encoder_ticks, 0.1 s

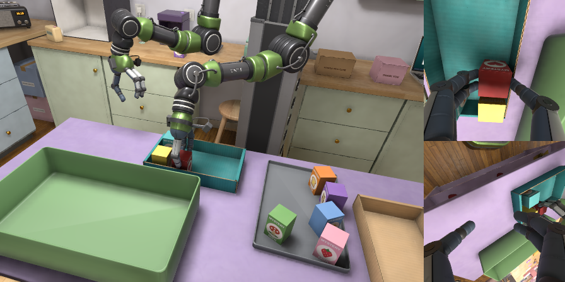R joints 22 1 111 -10 -96 -110, 477 -331 148, 19 42 -89, -4 91 42, 65, tips 0 -42 141, 12 40 142, -12 40 142. L joints -34 22 69 -32 -65 -125, 581 -49 69, 0 1 -100, 97 25 1, 46, tips 0 31 145, 12 -32 147, -12 -32 146. Torso joints 718. Base. Camera 1125 312 577, -74 -36 -57, -47 88 6
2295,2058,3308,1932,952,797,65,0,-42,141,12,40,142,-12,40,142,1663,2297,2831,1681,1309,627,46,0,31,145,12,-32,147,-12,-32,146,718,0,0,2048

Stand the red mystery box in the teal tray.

2295,2058,3309,1931,951,797,64,0,-42,141,12,40,142,-12,41,142,1663,2295,2837,1682,1304,625,51,0,34,145,12,-35,147,-12,-35,146,717,0,0,2048
